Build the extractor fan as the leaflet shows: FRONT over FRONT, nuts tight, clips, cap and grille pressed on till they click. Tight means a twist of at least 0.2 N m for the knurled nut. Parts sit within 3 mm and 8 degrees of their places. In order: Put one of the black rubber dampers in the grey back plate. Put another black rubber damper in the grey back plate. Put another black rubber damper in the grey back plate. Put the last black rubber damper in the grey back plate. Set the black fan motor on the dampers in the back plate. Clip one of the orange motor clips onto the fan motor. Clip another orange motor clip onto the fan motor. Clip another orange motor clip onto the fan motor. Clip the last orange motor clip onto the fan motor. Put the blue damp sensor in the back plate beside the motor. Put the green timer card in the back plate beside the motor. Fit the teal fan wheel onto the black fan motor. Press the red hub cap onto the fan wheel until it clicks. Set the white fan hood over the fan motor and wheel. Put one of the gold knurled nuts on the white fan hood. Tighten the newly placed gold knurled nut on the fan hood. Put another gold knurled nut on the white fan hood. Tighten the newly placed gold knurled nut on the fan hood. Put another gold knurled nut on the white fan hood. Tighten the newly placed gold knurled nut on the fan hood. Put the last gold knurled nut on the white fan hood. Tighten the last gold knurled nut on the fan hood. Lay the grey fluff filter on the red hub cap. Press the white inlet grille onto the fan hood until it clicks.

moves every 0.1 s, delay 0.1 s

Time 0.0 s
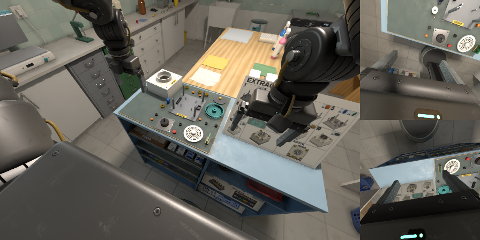C552 R553581295500600500409500542110e610508273 L452588360500600500591500458110e407492323 E524552

hold
R500498500 L500498500
R500493500e500494500 L500493500e500494500
R500487500e500487500 L500486500e500486500
R500480499e500479500 L500479499e500479500
R500474499e500475499 L500474499e500475499
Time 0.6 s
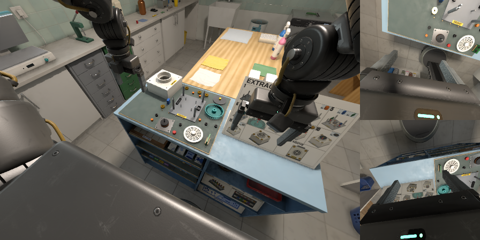C552 R553580295500600500409500542110e610507273 L452588360500600500591500458110e407491323 E524552

R500470499e500472498 L500470499e500473498
R500470500e500472498 L500471500e500473498
R500473500e500474499 L500473500e500474499
R500476500e500476500 L500476500e500476500
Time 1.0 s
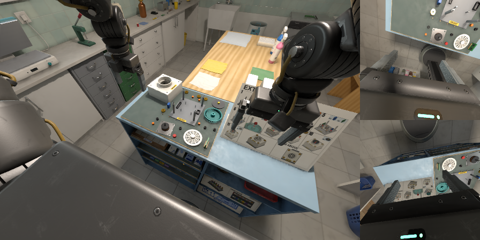C552 R553579295500600500409500542110e610506273 L452586360500600500591500458110e407491322 E524552

R500478500e500477501 L500478500e500477501
R500476500e500476500 L500476500e500476500
R500477500e500477500 L500477500e500477501
R500476500e500477500 L500476500e500477500
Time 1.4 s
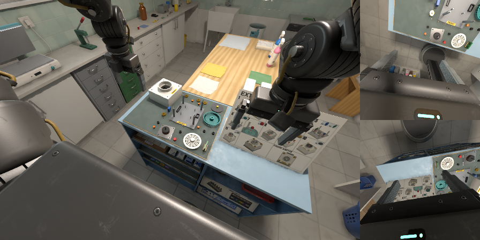C552 R553579295500600500409500542110e610507273 L452587360500600500591500458110e407491322 E524552

R500478499e500478500 L500478499e500478501
R500477500e500477500 L500477500e500477500
R500477500e500477500 L500477500e500477500
R500478500e500478500 L500478500e500477500
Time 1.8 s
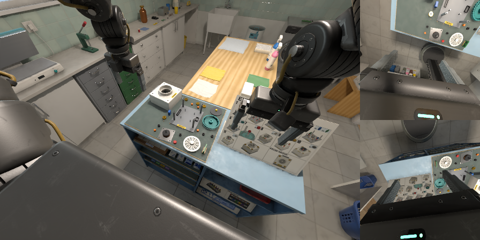C552 R553579295500600500409500542110e610506273 L452587360500600500591500458110e407491322 E524552

R500478500e500478501 L500479499e500478501
R500481500e501480502 L500481500e500479503
R500486500e501484502 L500486500e500483503
hold
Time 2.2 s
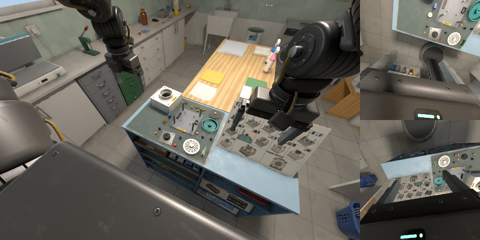C552 R553580296500600500409500542110e610507273 L452587360500600500591500458110e407491323 E524552

hold
hold
hold
hold
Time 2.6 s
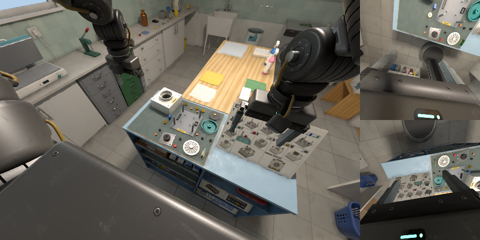C552 R553581295500600500409500542110e610508273 L452589360500600500591500458110e407492323 E524552

L501499499
L505498495e498502502
L511496491e497505504
L518494485e497508506
L524492480e500509508
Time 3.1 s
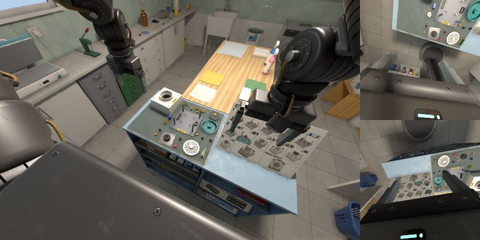C552 R553581296500600500409500542110e610508274 L453588359500600500591500458110e407492324 E524552

L531489474e505509511
L536487470e512504510
L535487471e517496506
L530489474e517495504
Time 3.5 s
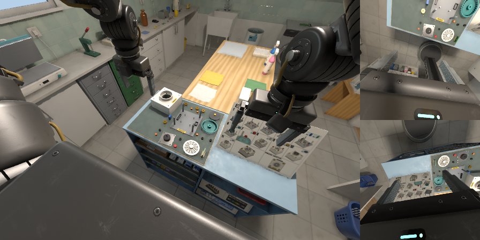C552 R553581295500600500409500542110e610507273 L464584350500600500591500458110e408495327 E524552

L521492482e512499505
L515496488e506512513
L510498493e501534528
L504499496e498540529
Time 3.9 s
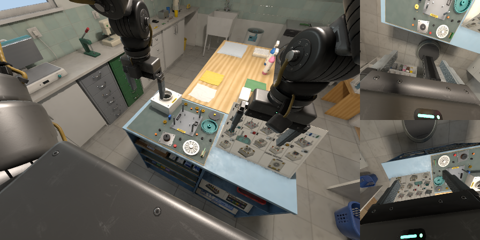C552 R553581296500600500409500542110e609508274 L473581342500600501591501458110e413495330 E524552

Le498527519
hold
L501499499
hold
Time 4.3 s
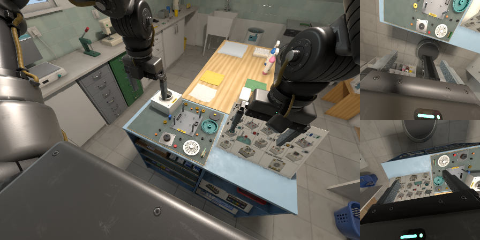C552 R553581295500600500409500542110e610508273 L474581341500600500591500458110e413505337 E524552

hold
hold
B500500502
B500500508
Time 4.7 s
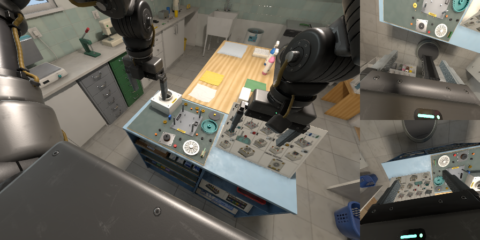C552 R553581296500600500409500542110e610508274 L474581341500600500591500458110e413505338 E524552

B500500517
B500500526
L498499499 B500500533
Le499504501 B500500541
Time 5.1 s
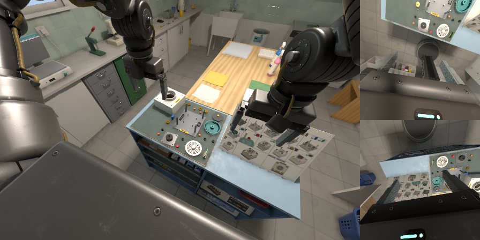C552 R553581296500600500409500542110e609508274 L474581341500600500591500458110e413505337 E524552

L498500500 B500500549
B500500556
L499500500e499504503 B500500563
R499500500 Le499505504 B500500568
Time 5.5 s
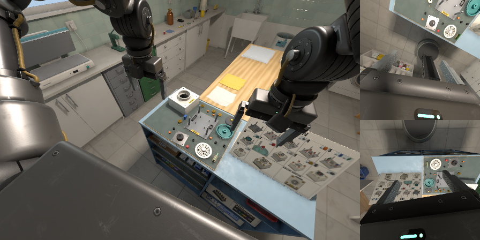C552 R553581295500600500409500542110e610507273 L474580341500600500591500458110e413506337 E524552

L498500499 B500500573
B500500578
B500500582
B500500585
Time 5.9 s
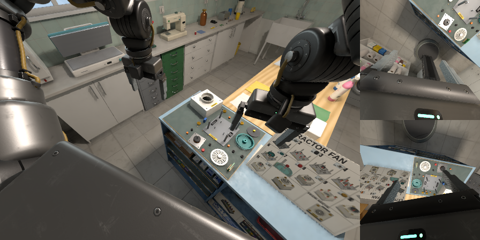C552 R553581296500600500409500542110e609508274 L474581341500600500591500458110e412508338 E524552

R499499499 B500500586
B500500587
B500500587
B500500587
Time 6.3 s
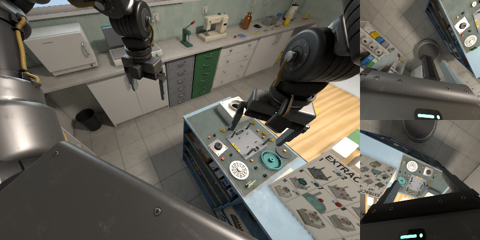C552 R553581296500600500409500542110e609508273 L474581341500600500591500458110e413508338 E524552

B500500587
B500500584
B500500581
B500500577
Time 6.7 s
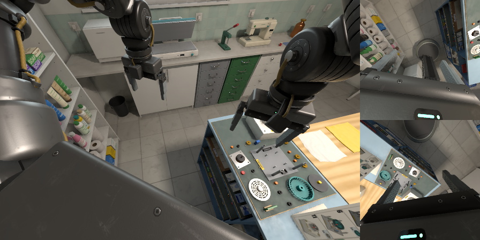C552 R553581296500600500409500542110e609508273 L474581341500600500591500458110e413508338 E524552

B500500573
B500500568
B500500561
B500500555
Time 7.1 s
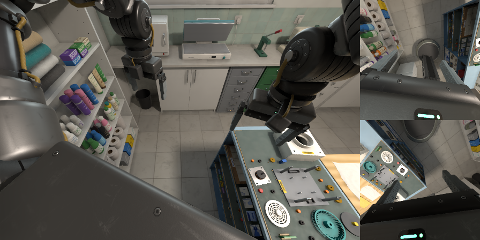C552 R553581296500600500409500542110e610508274 L474581341500600500591500458110e413508338 E524552

B500500548
L502500499 B500500541
B500500533
R502500499 Le501495497 B500500524
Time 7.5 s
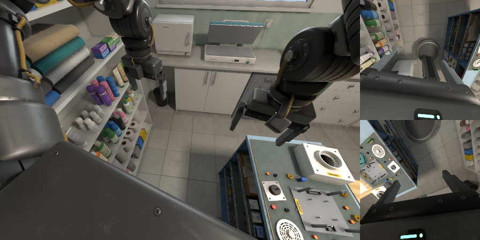C552 R553581296500600500409500542110e610508274 L474581341500600500591500458110e413508338 E524552

B500500516
L502499500e501493496
B505500502
B515500499
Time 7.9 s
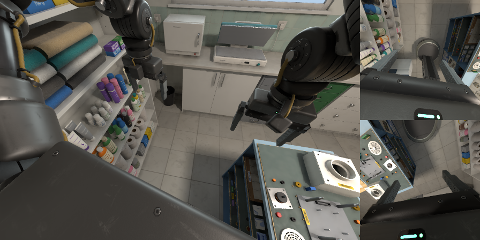C552 R553581295500600500409500542110e610508273 L474581341500600500591500458110e413506338 E524552

B528500500
B540500500
B550500500
B558500500
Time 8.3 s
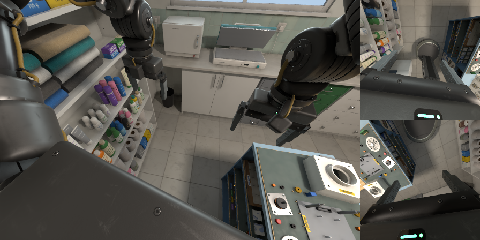C552 R553581296500600501409500542110e610508275 L474580341500600501591500458110e414506339 E524552

B563500500
B566500500
B565500500
B561500500
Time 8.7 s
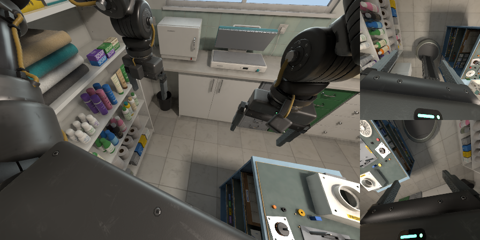C552 R553581295500600500409500542110e610508273 L474581341500600500591500458110e413505337 E524552

B556500500
B547500500
B536500500
B524500500
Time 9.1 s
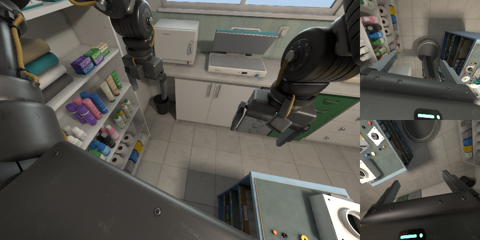C552 R553581295500600500409500542110e609507272 L474581341500600500591500458110e412505336 E524552

hold
B503500494
B499500483
B500500468
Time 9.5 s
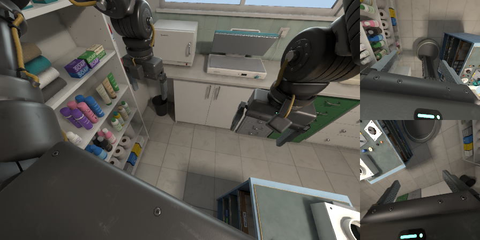C552 R553581295500600500409500542110e610508273 L474581341500600500591500458110e413505336 E524552

R503501500 L503500501 B500500455
L505501503 B500500444
R505501501 L505500502 B500500435
B500500427
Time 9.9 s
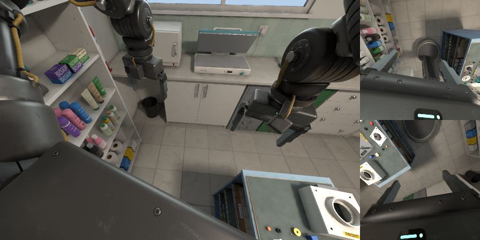C552 R553581295500600500409500542110e610508273 L474581341500600500591500458110e413505337 E524552

B500500423
L500499497 B499500420
B500500421
B500500424
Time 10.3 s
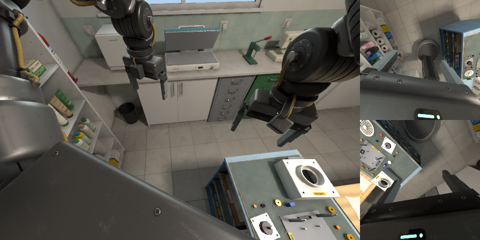C552 R553581295500600500409500542110e610508273 L475580341500600500591500458110e413505337 E524552

B500500429
B500500437
B500500447
B500500459
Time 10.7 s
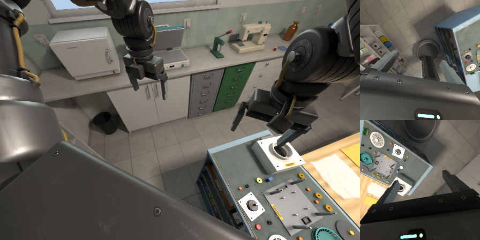C552 R553581295500600500409500542110e610508273 L475581341500600500591500458110e413505337 E524552

L497500499 B500500473
R497500501 B500500486
L496501501
hold
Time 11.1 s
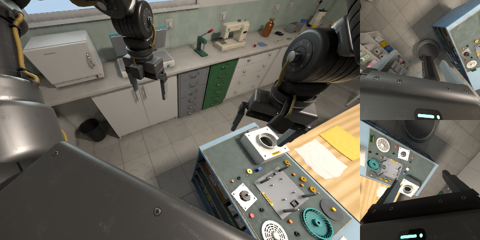C552 R553581295500600500409500542110e610508274 L474580341500600500591500458110e413505338 E524552

hold
hold
hold
hold
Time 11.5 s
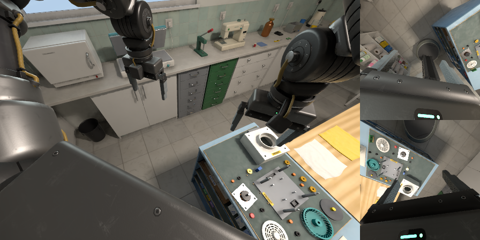C552 R553581295500600500409500542110e610508273 L474581341500600500591500458110e413505337 E524552

hold
hold
hold
E488502
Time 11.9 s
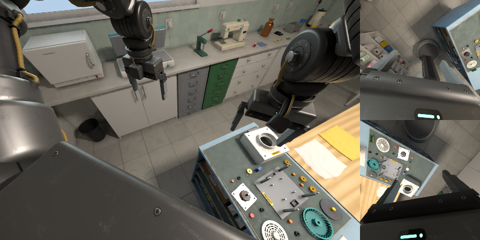C552 R553581295500600500409500542110e610508274 L474581341500600500591500458110e413505337 E524552

E462506
E427511
E396515
E376518
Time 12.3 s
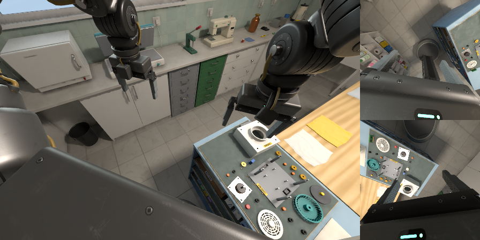C553 R545581301500600500405500531110e604507286 L461580337500600500595500469110e401505327 E517553

E375518
E391516
E424511
hold
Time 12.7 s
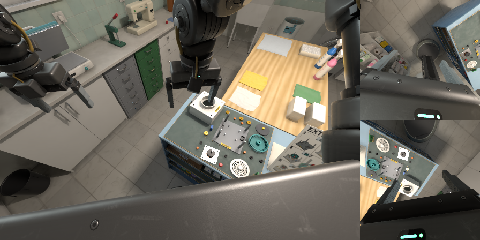C557 R505579315500600500402500482110e564506330 L414579307500600500598500518110e367504268 E489557

hold
hold
hold
hold
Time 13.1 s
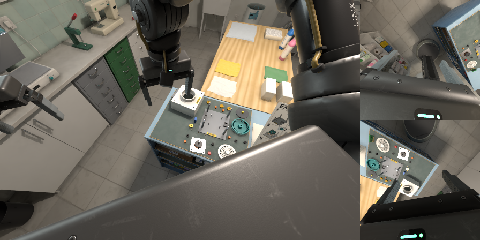C558 R493579315500600500405500468110e549505339 L404578294500600500595500532110e363503249 E480558

hold
R501500500500501500500
R505502502500506500500e506496499
R509505504500512500500e512492497
R515508507500521500500e520488495
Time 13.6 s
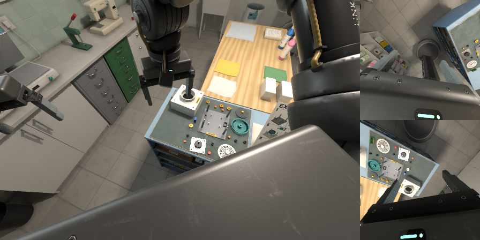C558 R494580316500600500404500472110e550505339 L404579294500600500595500532110e363503249 E480558

R521510509500528500500e525486493
R528513512500537500500e532483491
R532515514500543500500e535490495
R534517515500546500500e536503502
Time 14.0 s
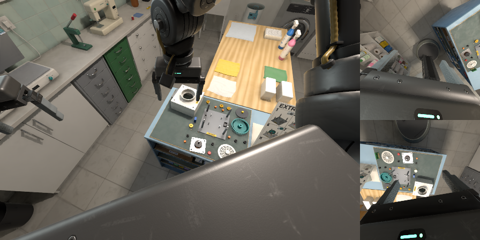C558 R502584319500600500401500511110e558500336 L404578294500600500595500532110e363503249 E480558

R535518516500548500500e536513507
R535518516500548500500e536516507
R535518516500548500500e535509501
R535518516500548500500e534505497
